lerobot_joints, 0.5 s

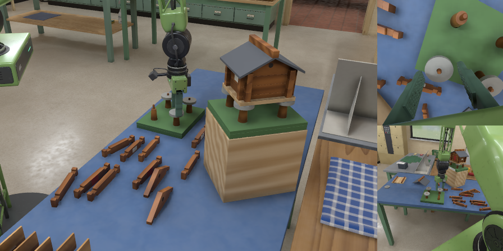R joints 17 50 123 0 7 -17, 693 -195 79, 0 0 -100, 0 100 0, 61. Torso joints 782. Base. Camera 475 -1345 676, 19 85 -49, 98 -21 2
{"j1.pos": 17.1, "j2.pos": 49.9, "j3.pos": 122.8, "j4.pos": 0.1, "j5.pos": 7.3, "j6.pos": -17.1, "grip.pos": 59, "t1.pos": 782.3, "forward.pos": 0.0, "left.pos": 0.0, "turn_left.pos": 0.0}

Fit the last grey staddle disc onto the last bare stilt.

{"j1.pos": 11.4, "j2.pos": 48.6, "j3.pos": 116.3, "j4.pos": 0.0, "j5.pos": 15.2, "j6.pos": -11.3, "grip.pos": 59, "t1.pos": 782.3, "forward.pos": 0.0, "left.pos": -0.1, "turn_left.pos": 0.0}
